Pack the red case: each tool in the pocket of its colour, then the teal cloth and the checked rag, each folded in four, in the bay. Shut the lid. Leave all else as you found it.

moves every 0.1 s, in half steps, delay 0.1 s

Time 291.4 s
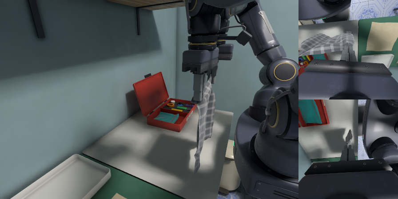C521 R554539389500600500587500451002e603467448 L532540350500600501437500423003e560472277

hold
hold
hold
hold
hold
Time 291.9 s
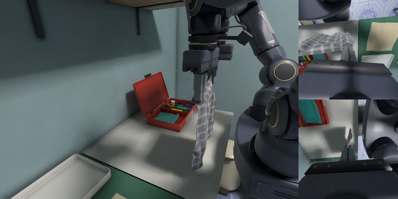C521 R554539389500600500587500451002e603467448 L532540350500600501437500423003e560472277

hold
hold
hold
hold
hold
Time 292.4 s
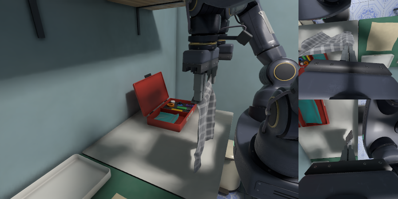C521 R554539389500600500587500451002e603467448 L532540350500600501437500423003e560472277

hold
hold
hold
hold
hold
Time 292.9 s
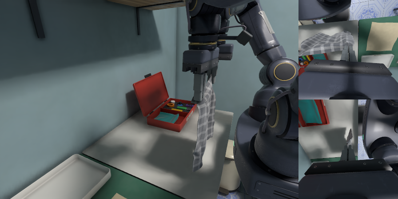C521 R554539389500600500587500451002e603467448 L532540350500600501437500423003e560472277

hold
hold
hold
hold
hold
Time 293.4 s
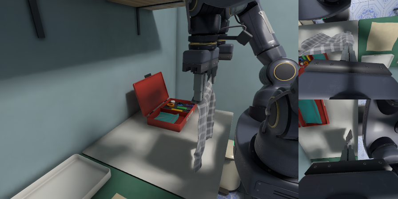C521 R554539389500600500587500451002e603467448 L532540350500600501437500423003e560472277

hold
hold
hold
hold
hold
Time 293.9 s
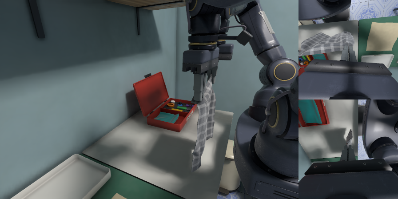C521 R554539389500600500587500451002e603467448 L532540350500600501437500423003e560472277

hold
hold
hold
hold
R502502499 L500504500
R496524500500502500500 L490524503500498500500e500490516
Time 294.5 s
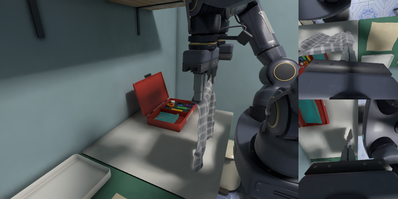C521 R554540389500600500587500451002e603467448 L532540350500600501437500423003e560471278

R488548503500504500500 L482548508e508476537
R481570507500506500500 L471568515500498500500e521454571
R476578510500506500500 L466578518500498500500e541434617
R471578515 L461576521500496500500e553428664
R467568519 L458566523501492502500e537450678
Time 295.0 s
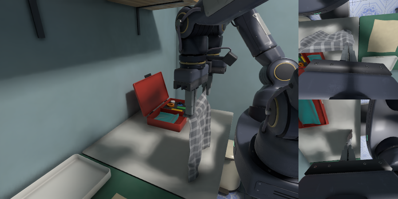C521 R549555390501600500585499447002e593473449 L525555353501600500438501422003e567459302

R460564523 L454564525501492502500
R452568528 L447568529501490502500
R447572532501498502500 L442572532501488502500
R443572534 L441574535501488502500
R441572535501498502500 L442576536501490502500
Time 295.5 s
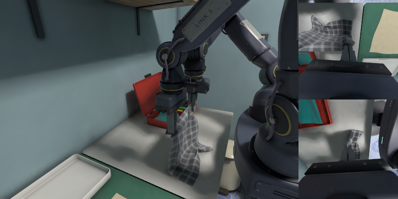C521 R537573397501600500585500448002e581482451 L512573360500600499445500417003e559459339

R443572534 L442574536503492501500
R444574535499498503500 L442574536503494501500
R441574535e456562512 L441574535
R441570535e458564511 L441572537
R441566535 L441566537
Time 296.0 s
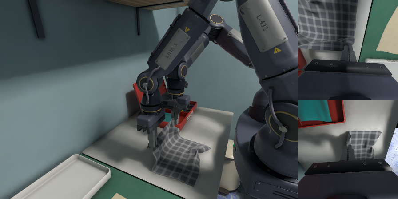C521 R521592406500600500586500449002e570497453 L496592368500600500449500414003e540472356

R442558536 L441558537
R441548537 L441546537
R438536537 L439536538
R440526536 L439526538
R445522533 L443522534
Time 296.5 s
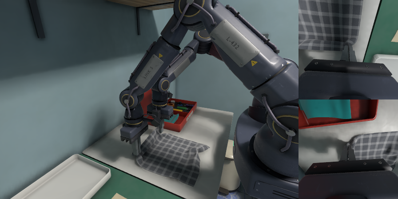C521 R505605415500600500586500449002e562510453 L481605378500600500449500414003e528487364

R457522525 L455522526
R472520516500500500533 L472520516501500502527
R488510507 L488510507
hold
hold
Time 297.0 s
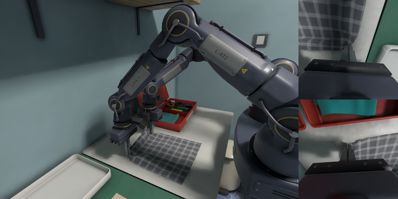C521 R497609420500600500586500449004e559515452 L472610382500600500449500414008e524493366

hold
hold
hold
hold
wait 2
R486496511 L491494485
